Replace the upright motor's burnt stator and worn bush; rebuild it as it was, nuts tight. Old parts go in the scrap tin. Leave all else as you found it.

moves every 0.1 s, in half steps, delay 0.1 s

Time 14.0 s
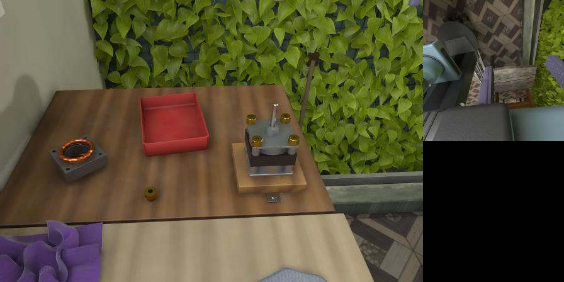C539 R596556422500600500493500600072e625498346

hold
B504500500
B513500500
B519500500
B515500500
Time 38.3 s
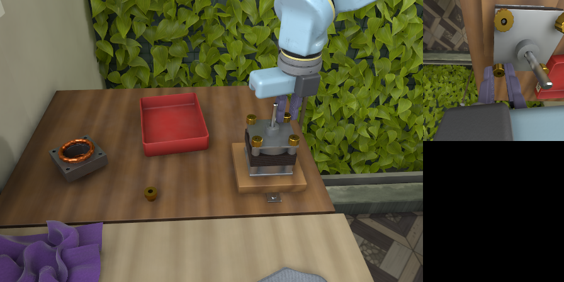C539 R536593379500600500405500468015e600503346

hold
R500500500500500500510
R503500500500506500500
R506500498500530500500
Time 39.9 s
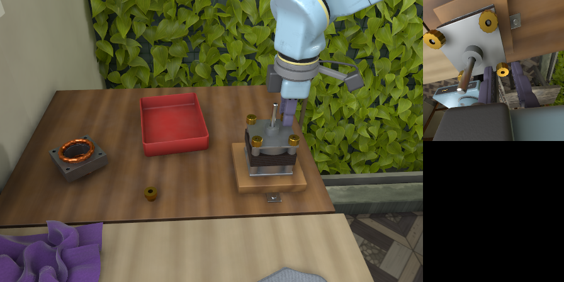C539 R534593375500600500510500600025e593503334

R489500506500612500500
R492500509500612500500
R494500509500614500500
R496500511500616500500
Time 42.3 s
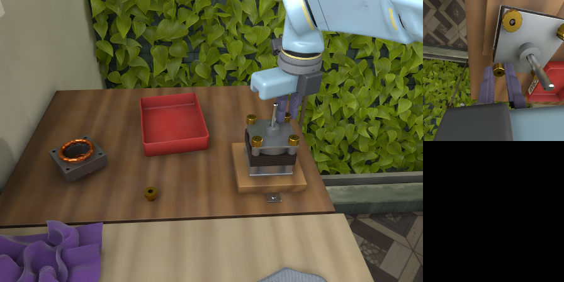C539 R536593379500600500412500452015e563523305

R494502505500384500500
R492502503500384500500
R491500502500382500500
R492500499498382501500
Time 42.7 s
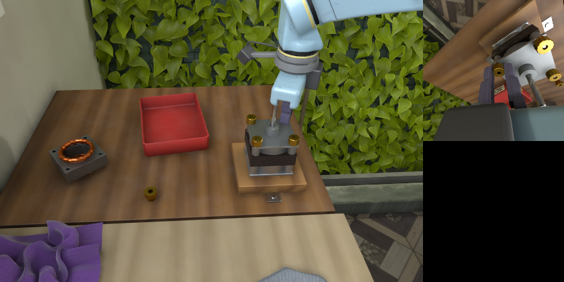C539 R535593380500600500476500403015e572514313

R492500496498382501500
R492500496500384500500
R492500493500382500500
R494500492500382500500
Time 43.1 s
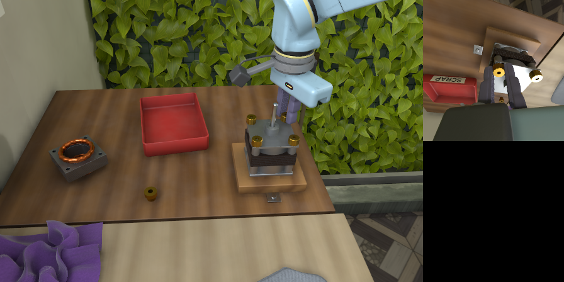C539 R533593380500600500560500420015e579509321

R496500491500382500500
R497500490500384500500
R500500490499384498500
R502500489499382498500
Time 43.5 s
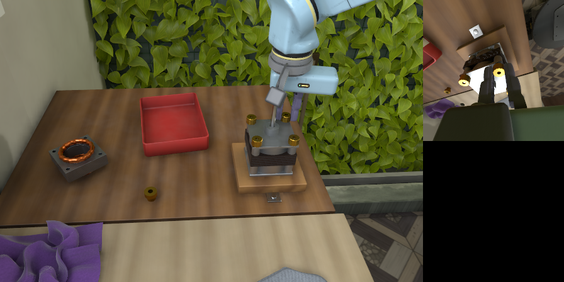C539 R532593379500600500600500496015e585506327

R503500490498384501500
R506500491498386501500
R507500492500388500500
R508500494499390498500
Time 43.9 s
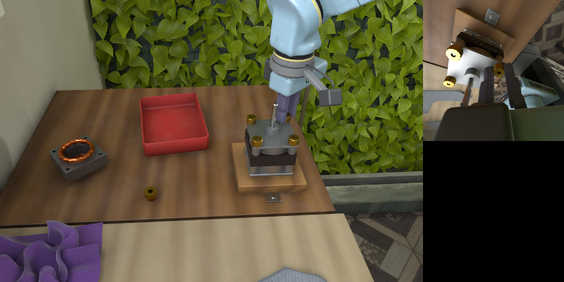C539 R533593377500600500567500575015e590504332

R508500497499390498500
R509500498500392500500
R509500498498392501500
R508500501500394500500
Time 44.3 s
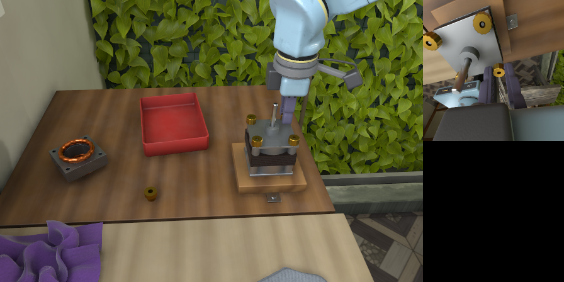C539 R534593376500600500490500600015e594503336

R507500502500394500500
R505500504499394498500
R506500505499394498500
R505500506498392501500
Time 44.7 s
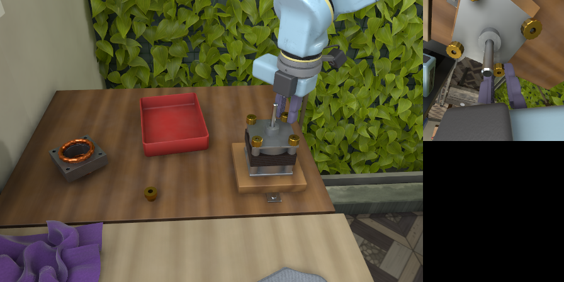C539 R536593377500600500422500562015e597503340

R502498506498392501500
R500498507499392498500
R499498506500394500500
R499496506498412501500
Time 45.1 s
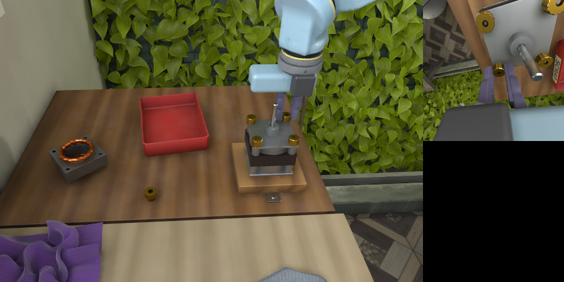C539 R536593379500600500401500486015e600503345

R498496504498436501500
R498496501500464500500
R500500500
R500500500500498500500
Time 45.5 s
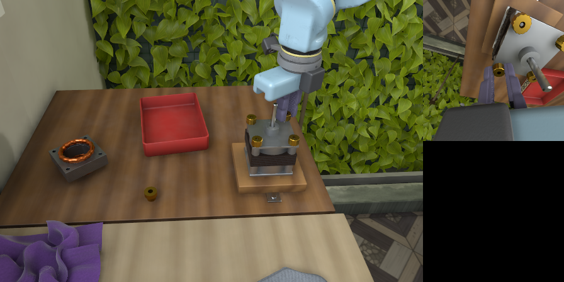C539 R536592379500600500420500440015e601504347

hold
hold
R502492499500512500500
R502482499500528500500
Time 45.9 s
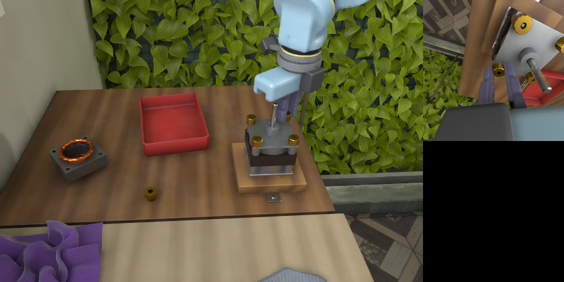C539 R536592379500600500420500440015e601504347

R501474502500530500500
R501470504500528500500
R503478510500550500500
R502496516500580500500
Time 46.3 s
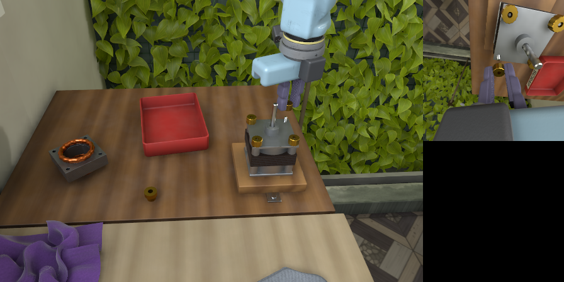C539 R536586380500600500408500461015e602503345

R501514522499598498500
R502524523500606500500
R505530524502608499500
R504532522502608499500
